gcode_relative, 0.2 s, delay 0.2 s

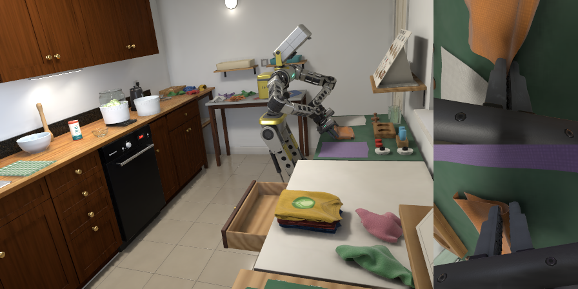R 401 -261 822, 57 19 -80, -81 -3 -58, 10. L 389 -29 821, 68 3 -73, -73 -3 -68, 2. Base. Camera 567 -2294 1501, -41 86 -31, 91 39 -14

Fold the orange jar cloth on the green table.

T1 G91 G1 X0.0 Y0.0 Z0.0 A0.0 B0.0 C0.0 S5.1
T2 G91 G1 X0.0 Y0.0 Z0.0 A0.0 B0.0 C0.0 S0.0
